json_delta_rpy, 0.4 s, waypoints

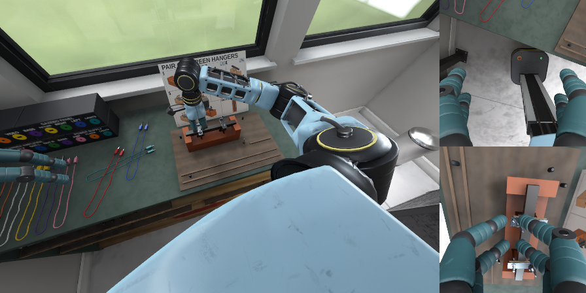R 466 -192 167, 1 0 -100, 97 -23 1, 12, tips 18 -14 131, 19 14 131, -19 11 130, -19 -12 130. L 361 200 379, 0 0 -100, 0 -100 0, 112, tips 19 66 131, 19 -66 131, -19 -66 131, -19 66 131. Base. Head -36 58. Camera 109 -40 629, 42 -31 -85, -59 -81 0

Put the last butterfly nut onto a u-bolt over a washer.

{"right": {"position": {"x": -47.3, "y": -64.5, "z": 0.0}, "rotation": {"roll": 0.2, "pitch": 0.4, "yaw": -47.1}, "thumb": {"thumb_x": 0.0, "thumb_y": 0.7, "thumb_z": -0.2}, "index": {"index_x": 0.0, "index_y": -0.7, "index_z": -0.2}, "middle": {"middle_x": 0.0, "middle_y": 1.7, "middle_z": 0.6}, "ring": {"ring_x": 0.0, "ring_y": -1.4, "ring_z": 0.5}}, "left": {"position": {"x": -1.2, "y": -0.8, "z": -0.2}, "rotation": {"roll": 0.0, "pitch": -0.1, "yaw": 0.0}}, "base": {"forward": -0.3, "left": -0.1, "turn_left": 0.0}}
